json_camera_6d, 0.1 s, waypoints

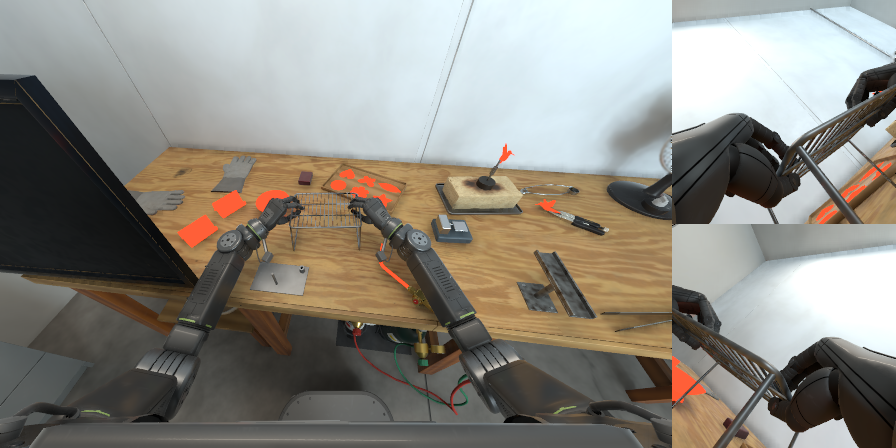R 51 -45 668, -63 -17 76, -32 -83 -45, 4, tips 13 31 103, 19 47 105, 6 48 105, -8 34 48, -18 35 43. L -111 -44 667, 63 -17 76, -32 83 46, 3, tips 14 -31 103, 20 -47 105, 1 -47 105, -8 -34 48, -18 -34 43. Base. Head 0 49. Camera 1369, 0 -66 -75
{"right": {"position": [0.051, -0.045, 0.668], "rotation": [-0.704, 0.532, -0.470, -0.323, -0.830, -0.455], "gripper": 0.004, "thumb": [0.013, 0.031, 0.103], "index": [0.019, 0.047, 0.105], "middle": [0.006, 0.048, 0.105], "ring": [-0.008, 0.034, 0.048], "little": [-0.018, 0.035, 0.043]}, "left": {"position": [-0.111, -0.044, 0.667], "rotation": [0.706, 0.535, -0.464, -0.323, 0.827, 0.460], "gripper": 0.003, "thumb": [0.014, -0.031, 0.103], "index": [0.020, -0.047, 0.105], "middle": [0.001, -0.047, 0.105], "ring": [-0.008, -0.034, 0.048], "little": [-0.018, -0.034, 0.043]}, "base": [0.000, 0.000, 0.000], "head": [0.001, 0.849]}

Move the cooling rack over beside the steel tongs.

{"right": {"position": [0.051, -0.083, 0.625], "rotation": [-0.700, 0.537, -0.472, -0.337, -0.830, -0.444], "gripper": 0.000, "thumb": [0.015, 0.050, 0.095], "index": [0.018, 0.035, 0.100], "middle": [0.005, 0.035, 0.099], "ring": [-0.008, 0.035, 0.047], "little": [-0.018, 0.035, 0.043]}, "left": {"position": [-0.111, -0.081, 0.623], "rotation": [0.707, 0.529, -0.470, -0.327, 0.833, 0.446], "gripper": 0.000, "thumb": [0.012, -0.048, 0.096], "index": [0.018, -0.035, 0.100], "middle": [0.005, -0.038, 0.100], "ring": [-0.009, -0.035, 0.047], "little": [-0.018, -0.034, 0.043]}, "base": [0.000, 0.000, 0.000], "head": [0.002, 0.849]}
